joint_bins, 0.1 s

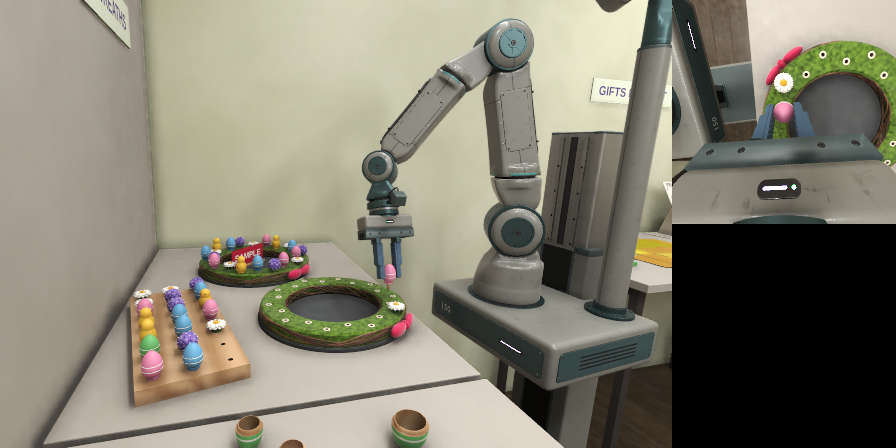R joints 37 4 17 138 23 45 -124, 352 -38 104, 2 31 -95, 100 -5 0, 27. Torso joints 464. Base. Camera 753 641 358, -37 -91 -19, -93 37 3

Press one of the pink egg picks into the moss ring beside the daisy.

128 131 128 129 129 124 126 33 128 128 128 128
